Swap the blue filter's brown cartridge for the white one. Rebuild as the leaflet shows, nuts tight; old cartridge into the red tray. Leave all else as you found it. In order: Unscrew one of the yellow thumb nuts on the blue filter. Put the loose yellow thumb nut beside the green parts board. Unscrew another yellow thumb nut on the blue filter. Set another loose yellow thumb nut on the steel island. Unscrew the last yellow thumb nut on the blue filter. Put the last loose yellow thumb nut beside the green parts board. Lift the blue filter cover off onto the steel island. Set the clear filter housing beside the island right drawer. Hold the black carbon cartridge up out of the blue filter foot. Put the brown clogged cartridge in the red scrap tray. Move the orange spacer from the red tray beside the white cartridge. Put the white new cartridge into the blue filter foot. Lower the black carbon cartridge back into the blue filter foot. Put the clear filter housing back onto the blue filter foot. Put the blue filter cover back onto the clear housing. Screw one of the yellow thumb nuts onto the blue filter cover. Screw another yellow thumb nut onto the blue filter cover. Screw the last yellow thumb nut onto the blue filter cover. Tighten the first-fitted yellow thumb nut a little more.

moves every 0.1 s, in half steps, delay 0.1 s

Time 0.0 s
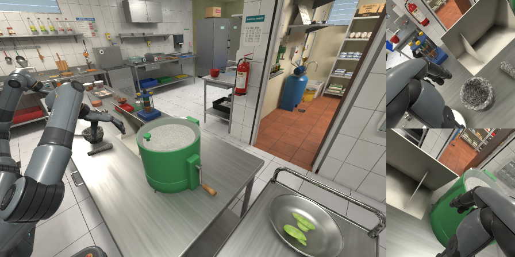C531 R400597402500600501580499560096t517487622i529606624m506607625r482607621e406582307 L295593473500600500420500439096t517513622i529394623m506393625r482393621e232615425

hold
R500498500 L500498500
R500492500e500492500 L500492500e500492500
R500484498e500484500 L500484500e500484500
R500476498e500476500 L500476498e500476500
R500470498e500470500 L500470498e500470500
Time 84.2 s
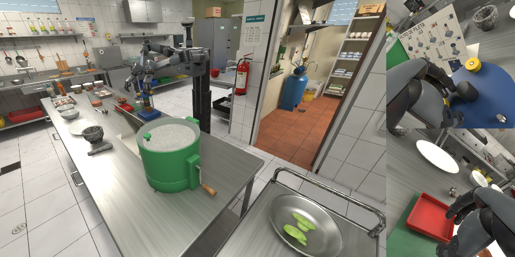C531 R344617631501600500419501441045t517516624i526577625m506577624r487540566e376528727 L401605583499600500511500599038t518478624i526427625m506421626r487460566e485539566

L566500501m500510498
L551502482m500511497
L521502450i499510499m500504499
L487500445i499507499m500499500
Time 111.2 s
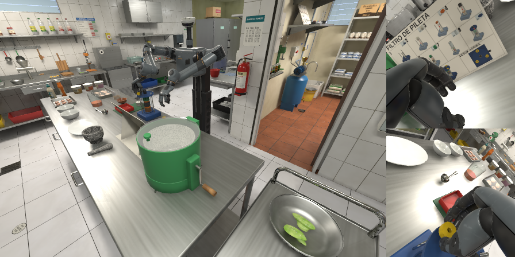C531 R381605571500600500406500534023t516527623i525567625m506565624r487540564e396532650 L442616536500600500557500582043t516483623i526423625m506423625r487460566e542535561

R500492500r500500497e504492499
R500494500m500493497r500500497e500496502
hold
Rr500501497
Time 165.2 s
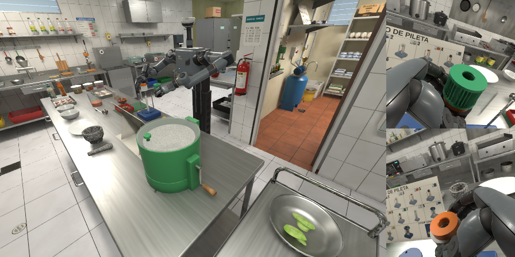C531 R390596583546557432417500444050t517514624i527580625m506579624r487542557e384593717 L430597543432558545555500583049t517487623i526421625m506422625r486457556e559545567

R498528509 Li501511498m499510497
R498540509 Li501510499m499510498
R499544504 Li501510499m499510498
R500542502 Li501510499m499510498
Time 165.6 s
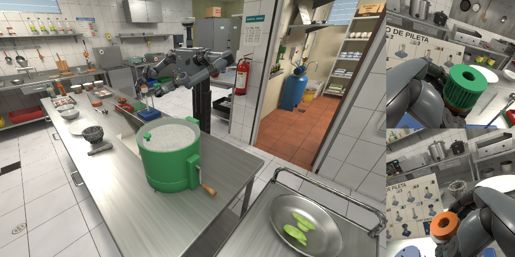C531 R390602584546558432417500444050t517514624i527580625m506579624r487542557e386596719 L430597543432558545555500583049t517487623i526421625m506422625r486457556e559545567

R500532500 Li501511499m498511497
R502524500 Li501511499m498511497
R500520500t501522496m500489498r500501500 Li501511498m498511497
R500514500 Li501511498m498510497
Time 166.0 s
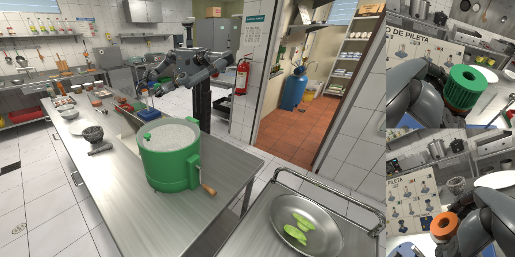C531 R390609584546557432417500444049t517514624i527580625m506579624r487542557e389599720 L430597543432557545555500583049t517487623i526421625m506422625r486457556e559545567

Li501510499m498510498
Li501510499m498510498
Li501510499m498510498
R499500502 Li501511499m498511497
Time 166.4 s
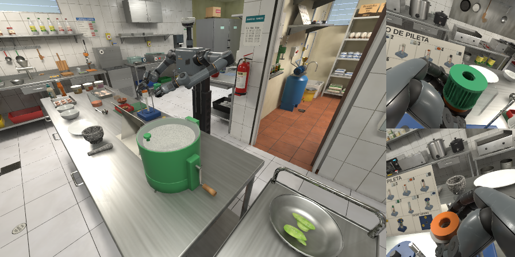C531 R390610583546557432417500444049t517514624i527580625m506580625r486543557e389599720 L430597543432557545555500583049t517487623i526421625m506422625r486457556e559545567

R499508502 Li501511499m498511497
R499522502 Li501511498m498511497
R498532500 Li501511498m498510497
R498534500 Li501510499m498510498
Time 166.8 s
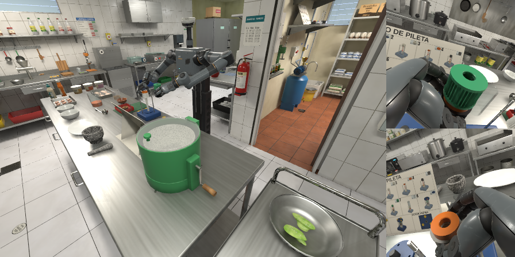C531 R390614583546557432417500444049t517514624i527580625m506580625r486543557e391601720 L430597543432557545555500583049t517487623i526421625m506422625r486457556e559545567

R499536502e509508504 Li501510499m498510498
R499538502 Li501510499m498510498
R499548502 Li501511499m498511497
R497564503 Li501511499m498511497
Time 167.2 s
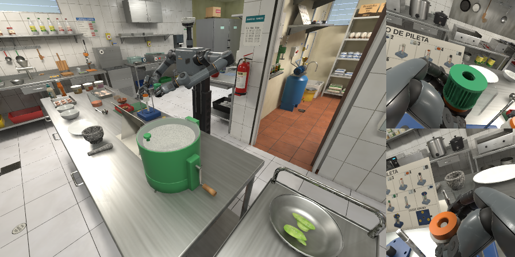C531 R390620583546557432417500444050t517514624i527580625m506580625r486543557e392603720 L430596543432557545555500583049t517487623i526421625m506422625r486457556e559545567

R496570501 Li501511498m498511497
R496572501 Li501511498m498510497
R497566503 Li501510499m498510498
R497558503 Li501510499m498510498
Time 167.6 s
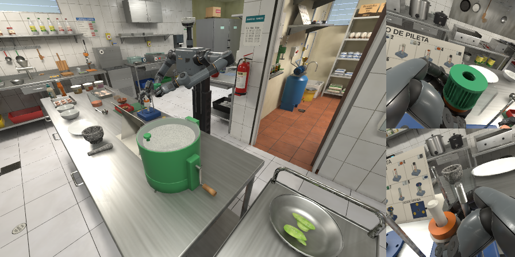C531 R390633583545557432417499444050t518514624i527580625m506580625r486543557e398608720 L430597543432557545555500583049t517487623i526421625m506423625r486457556e559545567

R497546503 Li501510499m498510498
R497534503 Li501511499m498511497
R497522503 Li501511499m498511497
Li501511498m498511497
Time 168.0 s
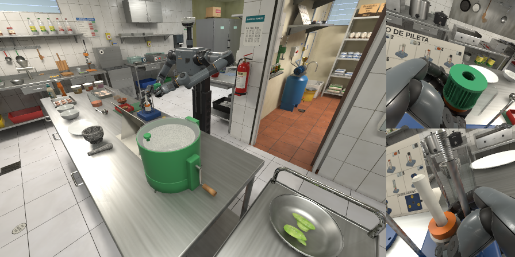C531 R390643583545557432417499444050t518514624i527580625m506580625r486543557e403611719 L430597543432557545555500583049t517487623i526421625m506422625r486457556e559545567

Li501511498m498510497
Li501510499m498510498
Rt500519497i499489499 Li501510499m498510498
R496502501t500509499i500495500m500495499 L490498510i501510499m498510498
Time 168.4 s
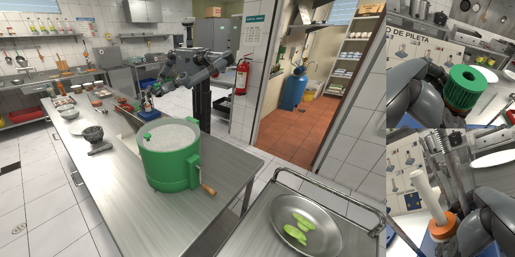C531 R390643583545557432417499444050t518514624i527580625m506580625r486543557e403611719 L430597543432557545555500583049t517487623i526421625m506422625r486457556e559545567

R496500501t500499500i500501500m500501500 L478494521i501511499m498511497
R496498501e490494502 L463492535i501511499m498511497
R496498501500500498500t500499500i500502500m500502500e490494502 L451490546500498500500i501511498m498511497
Rt500499500i500502500m500502500 L441492557i501511498m498510497
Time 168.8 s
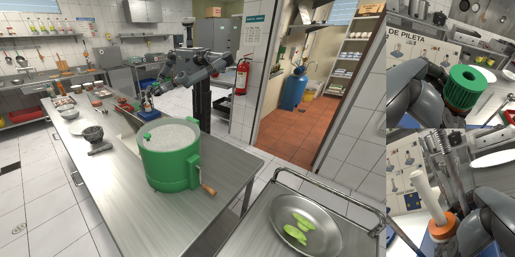C531 R390643583545558432417500444053t518512624i527582625m506581625r486543557e402611719 L426596547432557545555500583049t517487623i526421625m506422625r486457556e557547566

Rt500497500i500504500m500504500 L435492564i501510499m498510498
Rt500491500i501507500m500507500r500498504 L431494567i501510499m498510498e446536478
Rt499491500i500505500r500499505 L431498567i501510499m498510498e440538479
R494500510t499493500r500499505 L431500567i501511499m498511497e436540482
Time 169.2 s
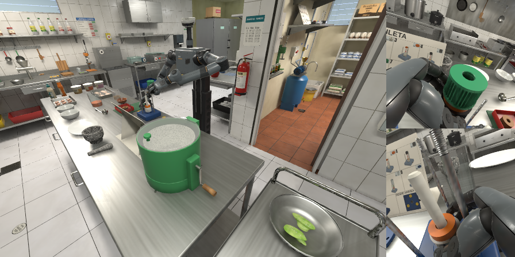C531 R390643584545557432417500445066t517506624i527588625m506587625r487542559e402611719 L411594563431557545555500584049t517487623i526421625m506422625r486457556e545556561

R485500524r500499505 L434500569i501511499m498511497e431538485
R473498541t500500499r500499505 L440496561i501511498m498511497e434534491
R464500556t500503500 L449498553i501510498m498510497e439530496
R458500565 L463506537i501510499m498510498e459526499
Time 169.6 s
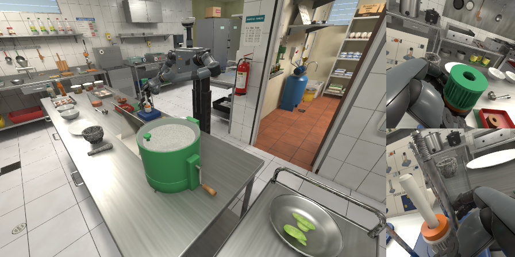C531 R386643588546557432417500444071t517501624i527589625m506589625r487540565e400608723 L398594575431557545554500584049t517487623i526421625m506422625r486457556e534562558

R455500570 L480512521i501510499m498510498e476520502
R453492570507500504500 L494512508i501510499m498510498e492514502
R448478567517498510500t500501500 Li501511499m498511497e498504500
R442460561532498521500 Li501511499m498511497
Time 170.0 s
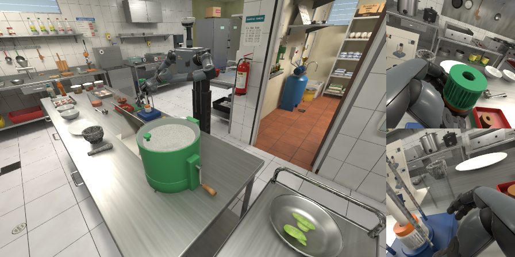C531 R376643603545559433417500445069t517504624i527589625m506589625r487540566e395599735 L392596580431557545554500584049t517487623i526421625m506422625r486457556e527567559

R435440554546496532500 Li501511499m498511497
R431428555556496538500 Li501510499m498510498
R429426556561496541500 L502500500i501510499m498510498
R432428553558496540500 Li501510498m498510497
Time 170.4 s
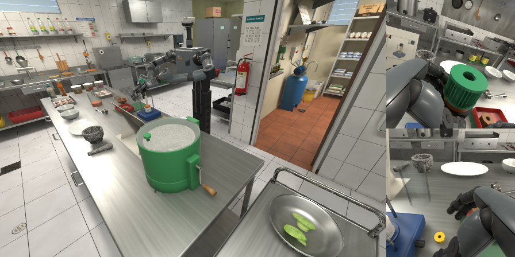C531 R362632617530584456418499443068t517505624i527589625m506589625r487540566e381572740 L392596580431557544554500584049t517487623i526421625m506422625r486457556e527567559

R439436549554496537500 Li501511498m498511497
R451450538544498529500 Li501510498m498511497
R465464527532498521500 Li501510499m498510498
R481480515519498512500 Li501510499m498510498
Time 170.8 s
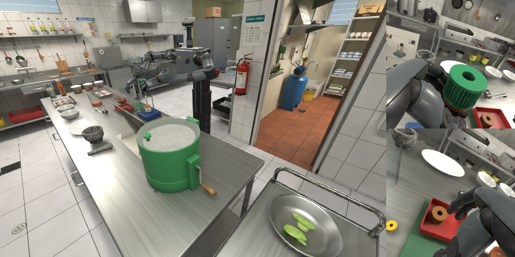C531 R348619628506599491419500442068t517505624i527589625m506589625r487540566e376556737 L393596580431557544554500584049t517487623i526421624m506423625r486457556e527567559

R493492506 Li501510499m498510498
Li501511499m498511497
Li501511499m498511497
Li501511499m498511497
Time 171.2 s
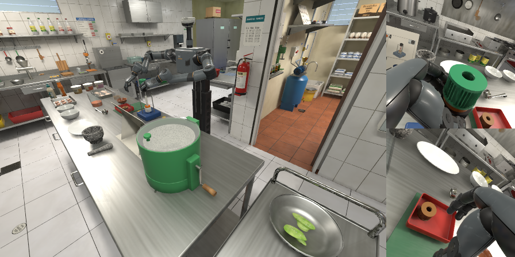C531 R345616631500600500419500441068t517505624i527589625m506589625r487540566e376554735 L393596580431557545554500584049t517487623i526421625m506422625r486457556e527567559

Li501510499m498510498
L500504500i501510499m498510498
L502520500i501510499m498510498
L502538500t503479497i501511498m498511497
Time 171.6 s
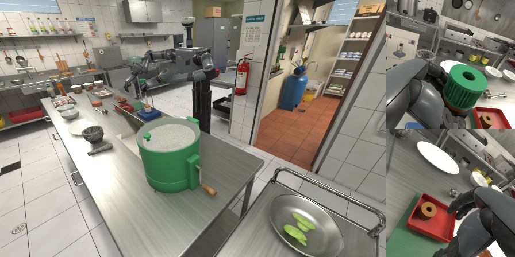C531 R345616631500600500419500441068t517505624i527589625m506589625r487540566e376554735 L393596580431557544554500584049t517487623i526421625m506422625r486457556e527567559

L502546500i501511498m498511497
L502542501i501510499m498511497
L502534501t502479497i501510499m498510498e499520506
L500526502i501510499m498510498e499514504
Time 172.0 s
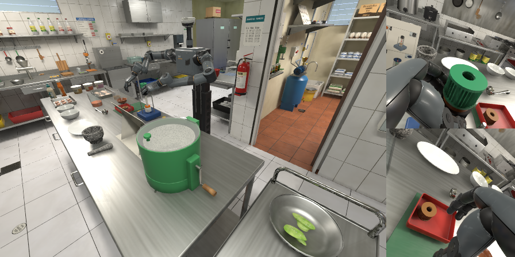C531 R345616630500600500419500441068t517505624i527589625m506589625r487540566e376554735 L393605580431557544554500584049t517487623i526421625m506423625r486457556e528574560

L500522500i501511499m498510498e499512504
L500518500i501511499m498511497
Li501511499m498511497
Li501510498m498510497
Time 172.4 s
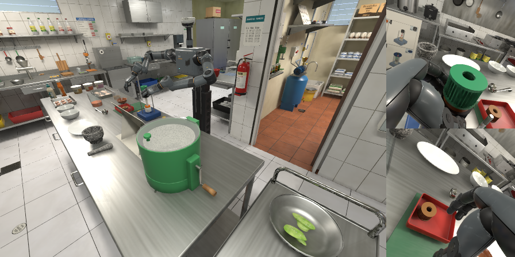C531 R345616631500600500419500441068t517505624i527589625m506589625r487540566e376554735 L393610580431557544554500584049t517487623i526421625m506422625r486457556e528576561

Li501510499m498510498
Li501510499m498510498
Li501510499m498510498
Li501511498m498511497
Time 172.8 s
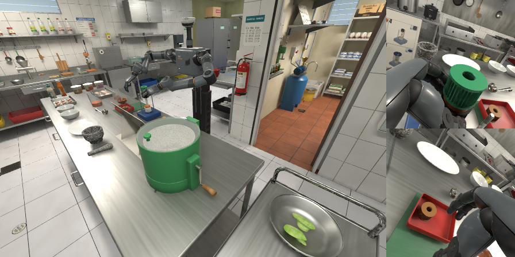C531 R345616631500600500419500441068t517505624i527589625m506589625r487540566e376554735 L393611580431557544554500584049t517487623i526421625m506422625r486457556e528577562

L502500500i501511498m498511497
L502498500i501510499m498511497
Li501510499m498510497
Li501510499m498510498
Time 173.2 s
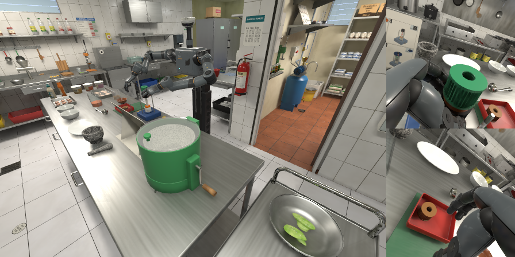C531 R345616630500600500419500441068t517505624i527589625m506589625r487540566e376554735 L393611580431557544554500584049t517487623i526421625m506422625r486457556e528576561

Li501510499m498510498
L500500500i501510499m498510498
L500510500i501511499m498511497
L502522500i501511499m498511497
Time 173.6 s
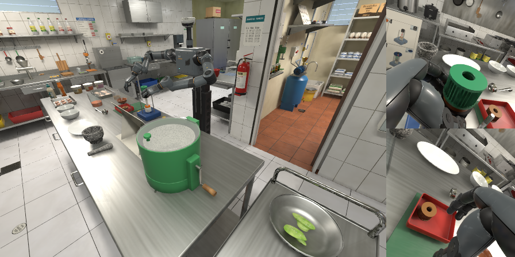C531 R345616631500600500419500441068t517505624i527589625m506589625r487540566e376554735 L393611580431557544554500584049t517487623i526421625m506422625r486457556e528576561

L502530500i501511499m498511497
L500532502i501510499m498510498
L500534502i501510499m498510498
L502534501i501510498m498510497
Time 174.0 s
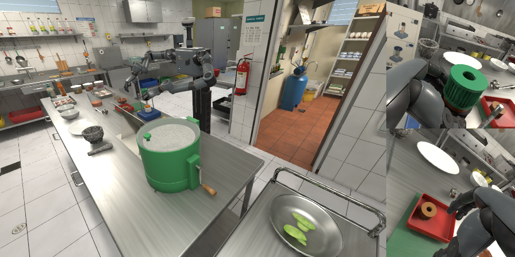C531 R345616631500600500419500441068t517505624i527589625m506589625r487540566e376554735 L393618580431557545554500584049t517487623i526421625m506422625r486457556e528582564

L502534500i501511498m498511497
L500536500t501480497i501511498m498511497e498518509
L500536498i501511499m498511497
L500534500i501511499m498511497
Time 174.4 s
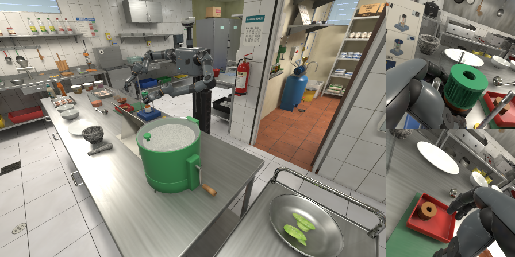C531 R345616631500600500419500441068t517505624i527589625m506589625r487540566e376554735 L393625580431557544554500584049t517487623i526421625m506422625r486457556e528586566

L500530500i501511499m498511498
L500528500i501511499m498511498
L500518500i501511499m498511498
Li501511499m498511497
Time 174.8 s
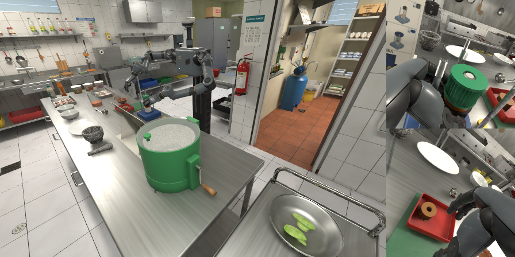C531 R345616631500600500419500441068t517505624i527589625m506589625r487540566e376554735 L393631580431557544554500584049t517487623i527421625m506422625r486457556e528591569

Li501511498m498511497
Li501511498m498511497
R500500498t500498500i500502500m500502500 Lt501482498i501510499m499510498
R499486496t500493500i501507500m500507500 Lt500492499i501504500m499505499
R499466494t500487500i501512500m500512500 L500500498t500501500i500500501m500499500
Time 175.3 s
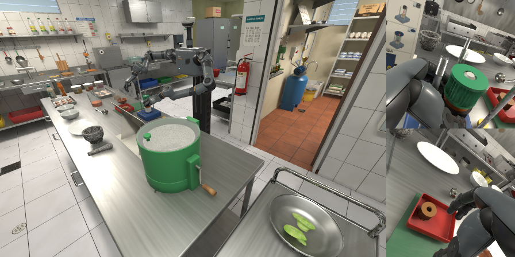C531 R345615630500600500419500441073t517502624i528592625m506592625r487540566e376554735 L393631580431557544554501584050t517487623i527420625m506422625r486457556e528591569

R504454472500496500500t500487499i501512499m500513500 Li500499500m500499500
R509452440500490500500i501507499 Lt500501500i500498500m500498500
R510452411500484500500m500504499 Lt500502500i500498500m500498500
R513454396500482500500 Lt500504500i500496500m500496500
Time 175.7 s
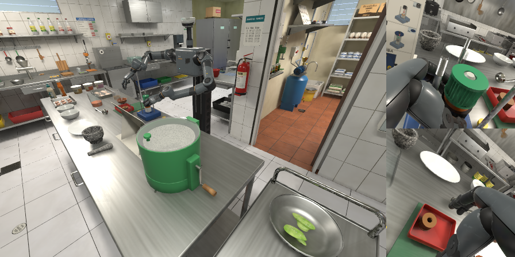C531 R346605619500600499423500436096t517489623i529603624m506604625r487540566e373555726 L393631580431557544554500584054t517489623i527418625m506419625r486457556e528591569

R515464388500480500500e479512402 Lt500509500i501493500m500491500r500502504
R514474384500480502500 Lt500508500r500503506
R514484384500480502500 L509500494t500506500r500502507
R516494383498480500500 L523500484t500503500r500501506
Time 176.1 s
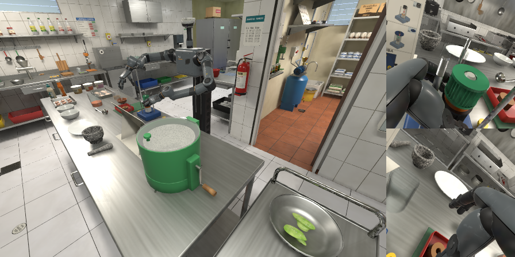C531 R349599597500600501433501426096t517489623i529604624m506605624r487540566e370558710 L393631580431557544554500584070t517498623i527412625m506411625r487459561e528591568

R518498381498482500500 L539500474t500499500m500500499r500500504
R518500381498482500500 L554498467t500497500r500500503e549476499
R519510385498480500500 L565500460e560472501
R516528392499478502500 L570500457t500498500e563474504
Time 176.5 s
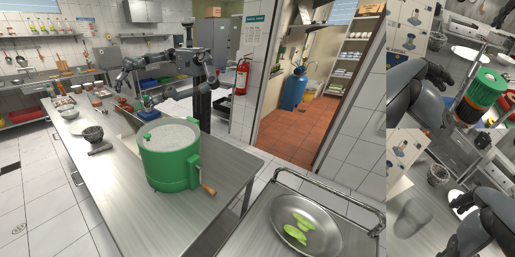C531 R353598571501600501444501417096t517489623i529604624m506605624r487540566e373559685 L403630574431557544554500584070t517497623i527411625m506411624r487460566e536588568

R511548415499480502500 L569496453497500495500
R505564443496484501500 L566488450491500486500
R501566469496488501500 L561476445481502472500
R499554486498492500500 L555464438469502456500e502358463
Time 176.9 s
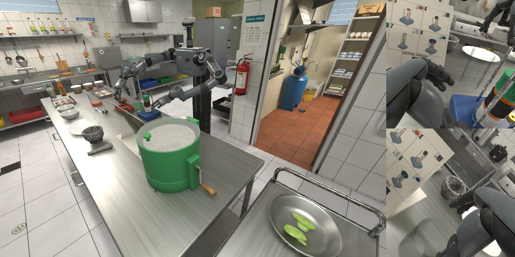C531 R356611554501600501457501409096t517489623i529604624m506605624r487541566e383563665 L420629561438568540554500584069t517496623i527411625m506411624r487460567e548570565

R497532497498496500500 L556456430463502445500e492366475
R496512501e500504502 L556460434461502439500e487388487
L555462436462502441500e484416493
L554464440464502443500e483440496
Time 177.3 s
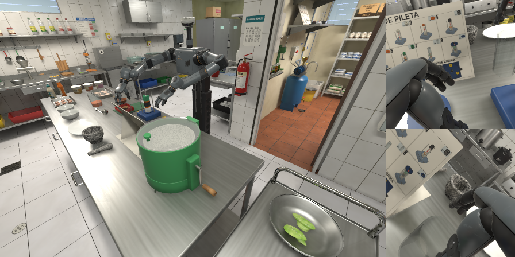C531 R356615553500600500459500409096t517489623i529604624m506605624r487541566e384565664 L433621546472595517556501583069t517496623i527411625m506411624r487460567e547546561

R500500500 L544470451470502451500
L529478465477502464500
L516490480487502478500
hold
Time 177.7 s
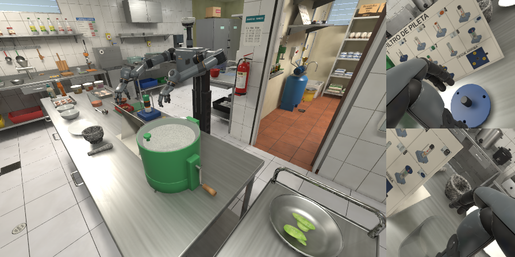C531 R356615553500600500459500409096t517489623i529604624m506605624r487541566e384564664 L441616537498600501556500583069t517496623i527411625m506411624r487460567e544541561

hold
hold
hold
R500514500
R498530500
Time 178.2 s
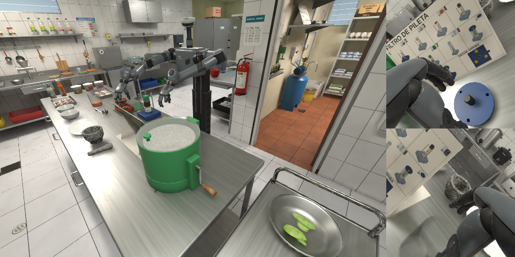C531 R356615553500600500459500409096t517489623i529604624m506605624r487541566e384564664 L441616537500600500557500582069t517496623i527411625m506411624r487460567e544541560

R498538500
R498538500
R500534502
R502526501
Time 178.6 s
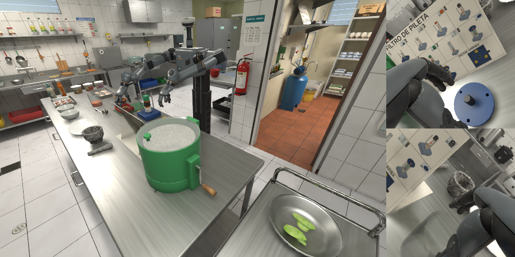C531 R355622553500600500459500409096t517489623i529604624m506605624r487541566e385568663 L441616537500600500557500582069t517496623i527411625m506411624r487460567e544541560

R502514500
R500504500
hold
hold
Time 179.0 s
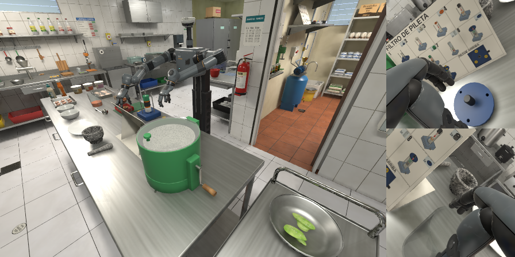C531 R355626553500600500459500409096t517489623i529604624m506605624r487541566e386569663 L441616537500600500557500582069t517496623i527411625m506411624r487460567e544541560

hold
R498500500t500501500i500497500m500497500
R498502499t500503501i500495500m500494500
Rt500506501i499494500
Rt500508501i499494500m500494500
